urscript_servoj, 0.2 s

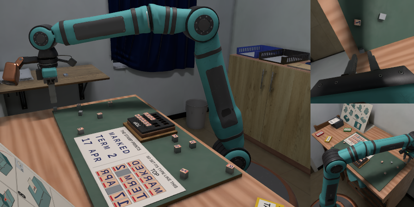R joints 46 13 86 0 81 -15, 569 -518 66, 0 1 -100, 51 86 1, 31. Camera 1077 360 404, -74 -57 -36, -61 79 0
servoj([0.7975, 0.2192, 1.5019, 0.0079, 1.4183, -0.2631])
rq_move(182)

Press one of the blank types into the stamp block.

servoj([0.7980, 0.2221, 1.5138, 0.0047, 1.3987, -0.2540])
